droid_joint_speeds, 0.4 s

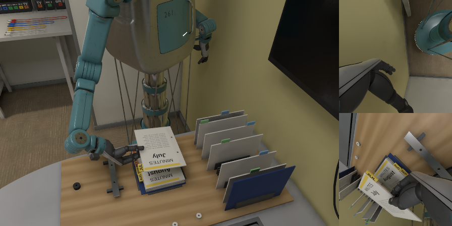R joints -13 16 42 71 79 -90 67, 272 -378 876, 56 82 9, 6 7 -100, 0, tips 15 39 124, 21 52 125, 4 54 125. L joints -46 22 -4 133 1 -103 24, 15 318 888, -80 14 -59, -60 -29 74, 96, tips 15 12 123, 21 -106 124, 4 -106 125. Torso joints 456. Base. Camera 728 -795 1592, -47 59 -66, 77 63 2

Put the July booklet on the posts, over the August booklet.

[0.02, 0.01, -0.01, -0.07, 0.00, 0.01, -0.05, 1.00, 0.000, 0.000, 0.000, 0.000, 0.000, 0.000, 0.000, 0.000, 0.000, 0.00, 0.00, 0.00, 0.00, 0.00, 0.00, 0.00, 0.00, 0.000, 0.000, 0.000, 0.000, 0.000, 0.000, 0.000, 0.000, 0.000, 0.000, 0.000, 0.000, 0.000]
